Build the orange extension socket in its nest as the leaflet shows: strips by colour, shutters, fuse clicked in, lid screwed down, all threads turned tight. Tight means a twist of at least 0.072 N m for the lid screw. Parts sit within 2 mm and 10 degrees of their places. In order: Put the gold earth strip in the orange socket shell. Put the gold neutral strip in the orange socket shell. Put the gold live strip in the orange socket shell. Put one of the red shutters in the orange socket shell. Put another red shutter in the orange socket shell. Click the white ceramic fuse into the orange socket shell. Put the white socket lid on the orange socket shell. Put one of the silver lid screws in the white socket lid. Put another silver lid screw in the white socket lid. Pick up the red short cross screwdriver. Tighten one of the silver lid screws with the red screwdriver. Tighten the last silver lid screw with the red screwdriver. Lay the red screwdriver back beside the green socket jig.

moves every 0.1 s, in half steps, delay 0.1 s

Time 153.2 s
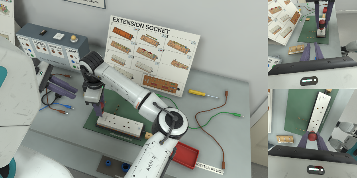C551 R472683368501600501472501404035e530628321 L444681386577564496495500400020e336668350

R500508503500506500500
hold
hold
R501496502501492502500
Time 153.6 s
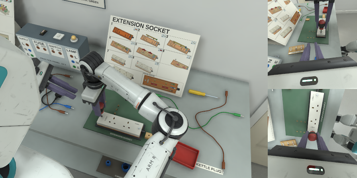C551 R472683368501600501468501405035e529628321 L444681386577564496495500400020e336668350

R500486500501484502500
R500482500500476500500
R500486500500464500500
R500494503500434500500
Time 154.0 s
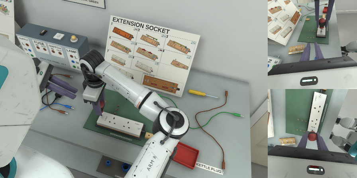C551 R472681368500600501482501402035e530627321 L444681386577564496495500400020e336668350

R501498502500404500500
R500500500500392500500
R499500498500388500500
R499500498500388500500
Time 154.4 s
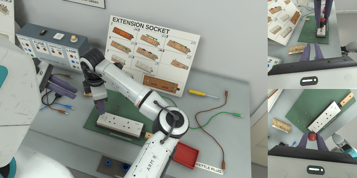C551 R473680369499600501551501414035e530627321 L444681386577564496495500400020e336668350

R500500500500388500500
R500500500500388500500
R498500501500388500500
R498500501500388500500
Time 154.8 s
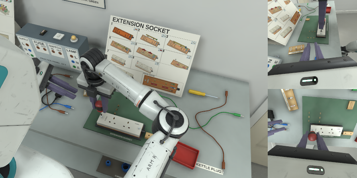C551 R472681369499600500598501483035e529627321 L444681386577564496495500400020e336668350

R500500500500388500500
R502500499500388500500
R500500500500388500500
R500500500500388500500
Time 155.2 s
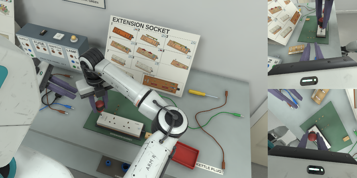C551 R472681369500600499578500563035e529627321 L444681386577564496495500400020e336668350

R500500500500388500500
R500498500500388500500
R500498500500388500500
R499500498498388501500
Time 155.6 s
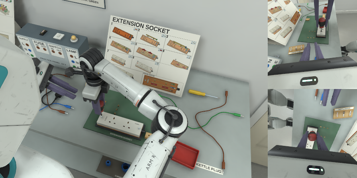C551 R472680369500600500504500600035e529626321 L444681386577564496495500400020e336668350

R500500500500388500500
R500502500500388500500
R502502499500388500500
R502504499500388500500
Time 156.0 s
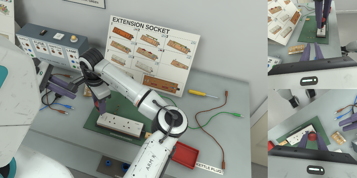C551 R472681368500600500427500568035e529627321 L444681386577564496495500400020e336668350

R500508500500398500500
R500516500499442498500
R500520500500496500500
R498512501500554500500
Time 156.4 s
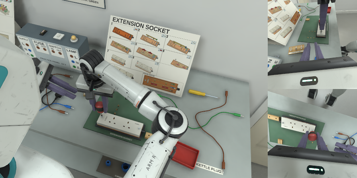C551 R472683368501600500402501518035e529628321 L444681386577564496495500400020e336668350

R500510500500596500500
R500508500500614500500
R500508500500618500500
R500508500500618500500
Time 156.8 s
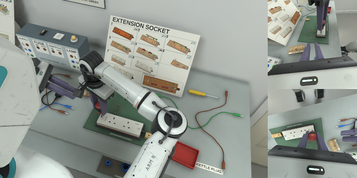C551 R472683368501600500437501578035e529628321 L444681386577564496495500400020e336668350

R500508500500616500500
R500508500500616500500
R500508500500618500500
R500508500500618500500
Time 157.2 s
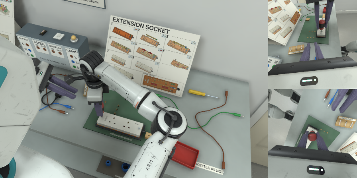C551 R472683369501600500519500598035e529628321 L444681386577564496495500400020e336668350

R500508500501618502500
R500508500501618502500
R500508500498618501500
R500508500498618501500
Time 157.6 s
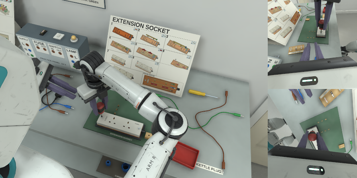C551 R472684369500600500588500547035e529629321 L444681386577564496495500400020e336668350

R500508500500616500500
R500508500500616500500
R500508500500618500500e500512500
R500508500500618500500e500512500
